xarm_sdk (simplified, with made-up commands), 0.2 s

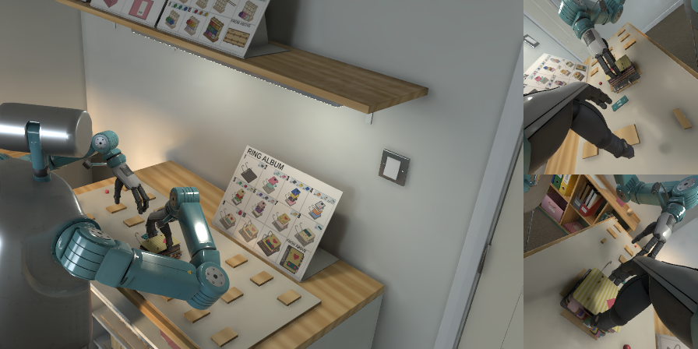R 440 -11 64, 3 1 -100, 0 100 1, 73, tips 15 2 124, 21 89 125, 4 90 125. L 458 189 92, 0 0 -100, -29 96 0, 88, tips 15 5 125, 22 -99 125, 4 -98 126. Base. Camera -363 -1175 1005, 65 62 -44, 71 -70 8
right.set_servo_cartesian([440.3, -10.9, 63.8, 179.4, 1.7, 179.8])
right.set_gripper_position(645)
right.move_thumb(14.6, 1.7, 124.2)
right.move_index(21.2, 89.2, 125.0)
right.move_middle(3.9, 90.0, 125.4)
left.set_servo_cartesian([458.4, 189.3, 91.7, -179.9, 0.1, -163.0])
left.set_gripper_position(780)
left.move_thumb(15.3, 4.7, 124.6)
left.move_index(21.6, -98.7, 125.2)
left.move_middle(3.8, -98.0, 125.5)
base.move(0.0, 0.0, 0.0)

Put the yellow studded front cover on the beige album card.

right.set_servo_cartesian([440.4, -10.9, 61.1, 179.4, 1.7, 179.7])
right.set_gripper_position(517)
right.move_thumb(14.8, 7.2, 124.5)
right.move_index(21.2, 85.5, 125.1)
right.move_middle(3.8, 88.9, 125.3)
left.set_servo_cartesian([458.4, 189.3, 91.8, -179.9, 0.1, -163.0])
left.move_thumb(15.4, 4.7, 124.6)
left.move_index(21.5, -98.7, 125.2)
left.move_middle(3.9, -98.3, 125.5)
base.move(0.0, -0.1, 0.0)
